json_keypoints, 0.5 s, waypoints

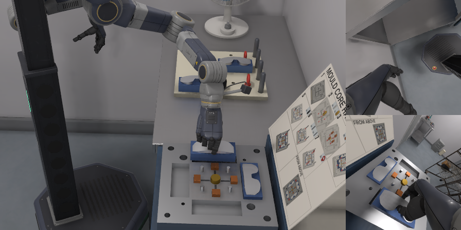R 305 -565 102, 6 13 -99, -42 -89 -15, 7, tips 15 32 124, 15 63 125, 6 45 63, -10 42 56, -22 42 51. L 116 256 63, -67 14 -73, -75 -9 66, 96, tips 15 12 123, 21 -106 124, 4 -106 125, -13 -107 122, -28 -104 102. Base. Camera -244 -1524 1087, 31 72 -62, 92 -39 1
{"right": {"points": [297.7, -580.9, 220.2, 310.8, -553.0, 103.5, 299.4, -577.1, 99.5], "thumb": [14.9, 31.8, 123.9], "index": [15.2, 63.0, 125.0], "middle": [6.4, 44.7, 62.9], "ring": [-10.4, 42.4, 56.2], "little": [-21.8, 41.6, 51.1]}, "left": {"points": [196.4, 239.9, 151.1, 73.2, 251.1, 101.5, 159.7, 261.8, 24.9], "thumb": [15.1, 12.0, 123.1], "index": [21.1, -105.7, 124.2], "middle": [4.0, -106.2, 125.3], "ring": [-12.5, -106.9, 121.5], "little": [-28.1, -104.4, 102.2]}, "base": [0.0, 0.0, 0.000]}

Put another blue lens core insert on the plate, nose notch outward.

{"right": {"points": [299.6, -586.9, 218.1, 311.3, -562.0, 100.9, 302.9, -579.9, 97.9], "thumb": [19.8, 69.6, 104.2], "index": [23.3, 25.5, 103.8], "middle": [6.4, 44.7, 62.8], "ring": [-10.6, 42.6, 55.9], "little": [-21.1, 40.8, 51.7]}, "left": {"points": [196.2, 240.4, 151.1, 73.1, 251.5, 101.4, 159.6, 262.2, 24.9]}, "base": [0.1, 0.0, 0.000]}
